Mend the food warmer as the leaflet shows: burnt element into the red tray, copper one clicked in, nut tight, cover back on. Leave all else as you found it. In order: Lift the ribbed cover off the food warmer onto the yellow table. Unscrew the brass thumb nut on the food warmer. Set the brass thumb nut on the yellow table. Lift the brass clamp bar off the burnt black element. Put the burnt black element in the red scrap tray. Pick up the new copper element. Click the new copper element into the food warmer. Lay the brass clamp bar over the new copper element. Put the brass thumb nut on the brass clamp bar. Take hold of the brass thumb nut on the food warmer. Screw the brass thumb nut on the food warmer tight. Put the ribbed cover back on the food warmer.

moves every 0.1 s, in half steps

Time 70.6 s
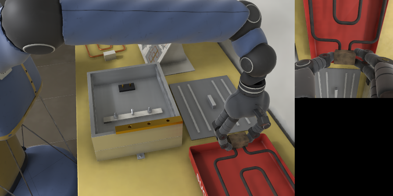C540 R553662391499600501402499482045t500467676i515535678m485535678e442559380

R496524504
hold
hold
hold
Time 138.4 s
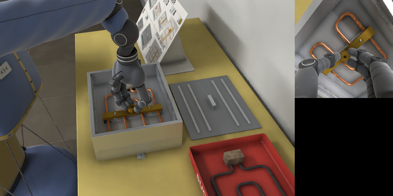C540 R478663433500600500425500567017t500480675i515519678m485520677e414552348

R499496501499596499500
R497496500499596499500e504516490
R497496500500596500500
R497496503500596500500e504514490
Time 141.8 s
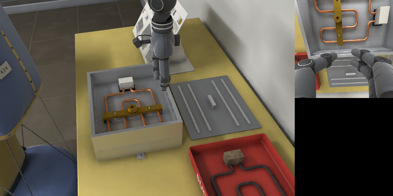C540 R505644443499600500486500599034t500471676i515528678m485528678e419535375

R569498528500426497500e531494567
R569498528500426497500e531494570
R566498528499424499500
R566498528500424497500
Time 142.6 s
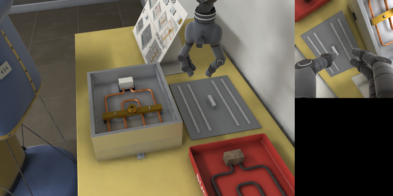C540 R536644454500600500404500528034t500471676i515528678m485528678e432534408

R556530521500438497500e550544541
R546544519500448497500e553554521
R534564515500460497500e561570497
R522578512501474499500e561584474
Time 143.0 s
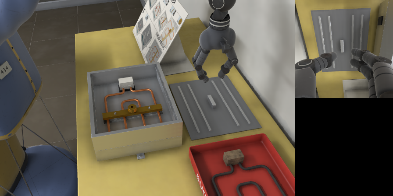C540 R547654458500600500401500488034t500471676i515528678m485528678e443544414

R511570506500486500500e552580467
R501552504e536560474
R497524503e519534485
R497506503
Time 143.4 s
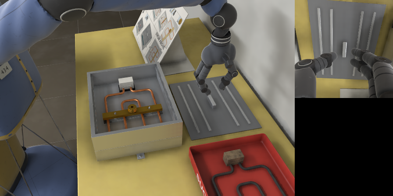C540 R548667458500600500402500481034t500471676i515528678m485528678e450556408

R497496503
hold
R499500501
R499512501
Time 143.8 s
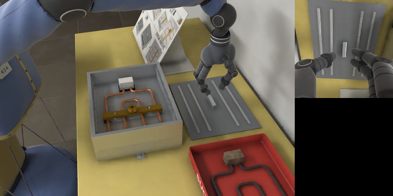C540 R548667458500600500402500482034t500471676i515528678m485528678e450557408

R497526503
R497536503500500497500
R497538503e519536485
R497532503e523544483
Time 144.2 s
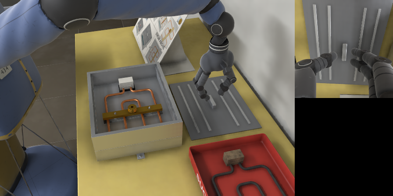C540 R548674459501600500402501482034t500471676i515528678m485528678e452561405

R497530503e521538491
R499526501500500500500e516528496
R499522501
R497512503
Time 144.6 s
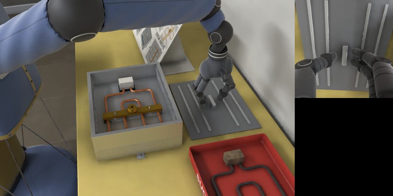C540 R548681459500600500402500482034t500471676i515528678m485528678e455566403

R497502503
hold
Rt500503500i500497500m500497500
Rt500505500i500495500m500495500
Ri500495500m500495500
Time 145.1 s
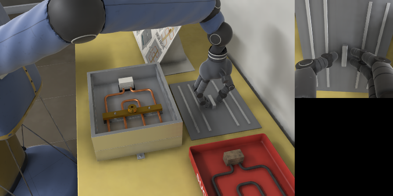C540 R548681459501600500402501482029t500474676i515525678m485525678e455567402

Rt500504500i500495500m500495500
Rt500504500i500495500m500495500
Rt500504500i500495500m500495500
Rt500504500i500495500m500495500
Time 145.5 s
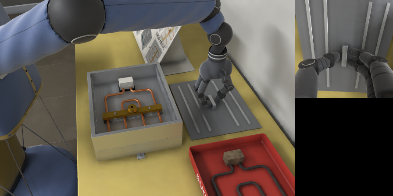C540 R548681459501600500402501482018t500479676i515519678m485519678e455567402

Rt500504500i500495500m500495500
Rt500504500i500499500m500499500
Rt500504501
Rt500504500
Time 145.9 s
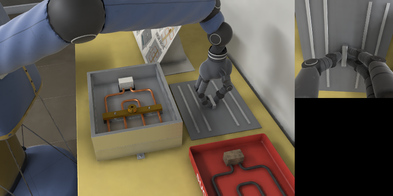C540 R548681459501600500402501482012t500484677i515518678m485518679e455567402

Rt500510495i500489496m500489496
Rt500522488i500479491m500479491
Rt500532480i500471486m500470486
Rm500472487
Rt500531482
hold
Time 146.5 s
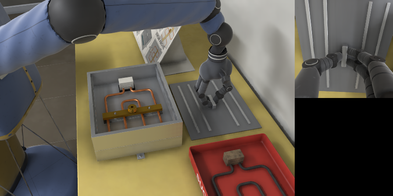C540 R548682459500600500402500482007t500486675i515516677m485516678e455567403

hold
hold
hold
R500492503
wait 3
R499470501
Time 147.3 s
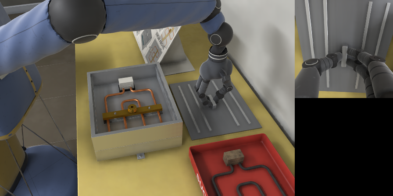C540 R548682459500600500402500482007t500486675i515516677m485516678e455567403

R499446501
R497416503
R496396501
R496386501
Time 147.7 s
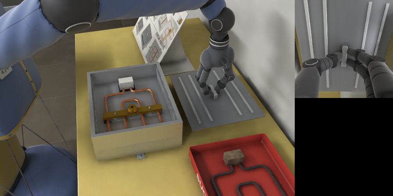C540 R548666459501600500402501482007t500486675i515516678m485516678e451559404

R491390503
R475400500
R452414493e463450491
R424442484e457458458
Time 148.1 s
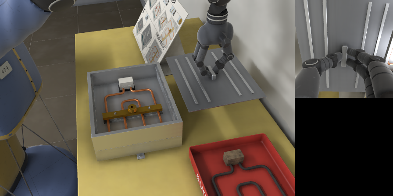C540 R543646458501600500402501482007t500486675i515516678m485516678e443548404

R407468481e456470434
R400488480e458480424
R399492481e459484426
R397494482e459490428
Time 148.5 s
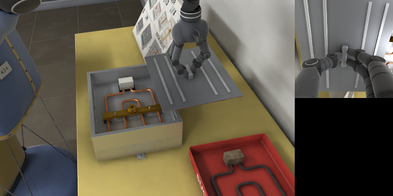C540 R522643453502600500402502482007t500486675i515516678m485516678e432542387

R397494482e459492431
R397494482e455490435
R399494481e443472452
R397494482e440472455
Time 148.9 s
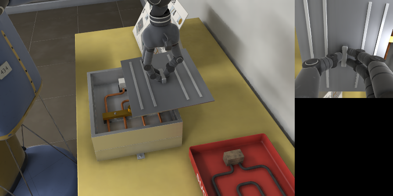C540 R500643449502600500402502482007t500486675i515516678m485516678e420537373

R396494484e446486449
R403498483e454500444
R411504483e461506448
R439516489e482512464
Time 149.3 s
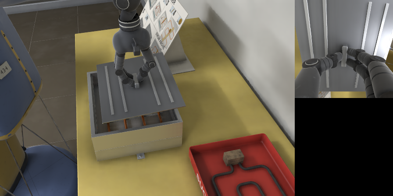C540 R479644445502600500402502482007t500486675i515516678m485516678e409536361

R470524498e503516483
R491516503e509512495
Re504506499
hold
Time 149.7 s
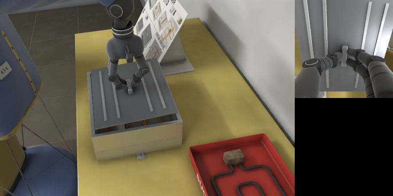C540 R475648445501600500402501482007t500486675i515516678m485516678e409538359

R496492501
hold
hold
R500496503
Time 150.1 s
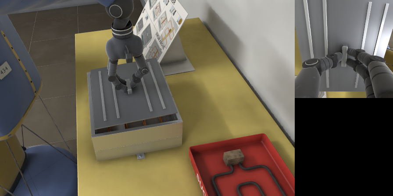C540 R475648444501600500402501482007t500486675i515516678m485516678e409538359

hold
hold
hold
R497500503501500501500
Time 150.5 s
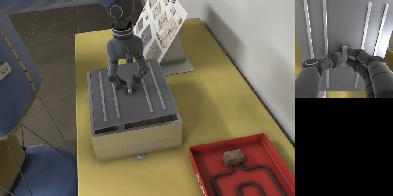C540 R475649445500600500402500482007t500486675i515516678m485516678e409538359

R497508506506500503500
R499512504
R499510501
R496502499
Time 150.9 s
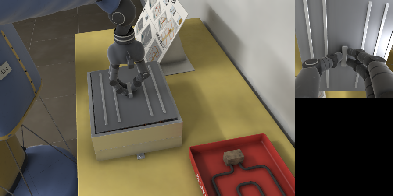C540 R475653445499600503402500482007t500486675i515516678m485516678e411541357

R493498496
R494500497499500501500
R499506501496500504500
R500508506496500504500e518498522
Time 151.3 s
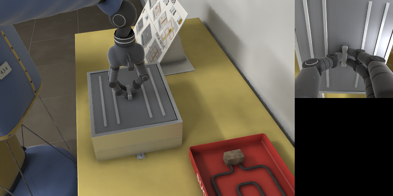C540 R475655444497600501402497482007t500486675i515516677m485516678e412541357

R500506506496500504500e514498517
R499500504e510500510
Re503502503
hold
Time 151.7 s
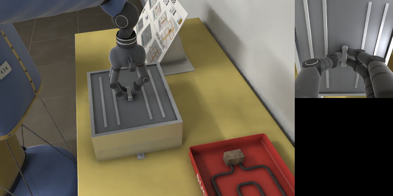C540 R475656444496600500402496482007t500486675i515516678m485516678e414541360

hold
R499498501t500524487i500479491m500478490
Rt500508496i500493497m500492497
R499496501t500499500i500501500m500501500
Rt500498500i500502500m500502500
Rt500497500i500503500m500503500
Rt500497500i500503500m500503500
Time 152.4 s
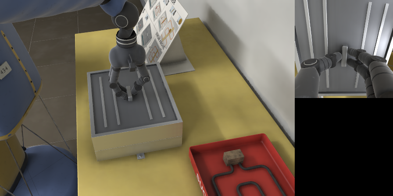C540 R475656444496600500402496482013t500483676i515518678m485519678e414541360

Rt500487501i500512500m500511500
R497486503t500491501i500508500m500507500
R497466503t500486500i500513500m500513500
R499442504500500494500t500485500i500514500m500515500
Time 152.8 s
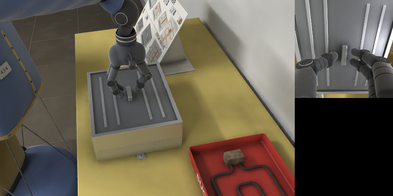C540 R475653444496600500402496482035t500471677i515529678m485528678e412540360

R500422503500500486500t500487500e455468493
R500414503500500475500e440466480
R503422503504500463500e433478465
R506434503504500455500
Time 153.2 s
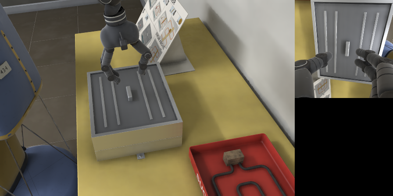C540 R476636445514599501403514482059t500458677i515540678m485540678e400533356

R506444503505500453500
R506450503505500453500
R507452504504498452500
R507452504504498452500e451504467
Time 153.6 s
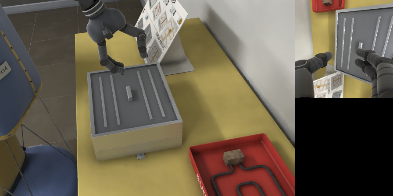C540 R479625445548588504414548482060t500458677i515540678m485541678e388533347

R506452503505500453500
R504456504505500456500
R506464503504500463500
R506474503502500473500
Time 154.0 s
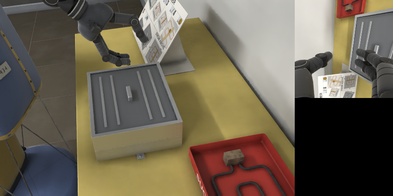C540 R481615445573568507433573484060t500458677i515540678m485541678e380533343

hold
R497496503
hold
hold
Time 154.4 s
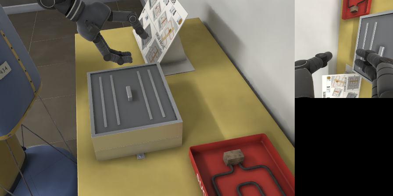C540 R482614445576564507437576484060t500458677i515540678m485541678e380533342

hold
hold
hold
hold
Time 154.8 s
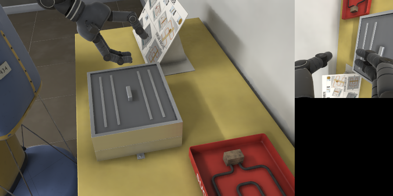C540 R482614445576564507437576484060t500458677i515540678m485541678e380533342

hold
hold
hold
hold
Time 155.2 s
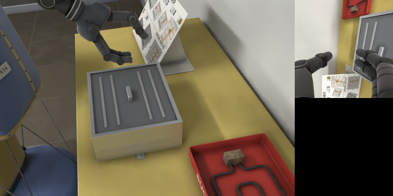C540 R482614445576564507437576484060t500458677i515540678m485541678e380533342

done
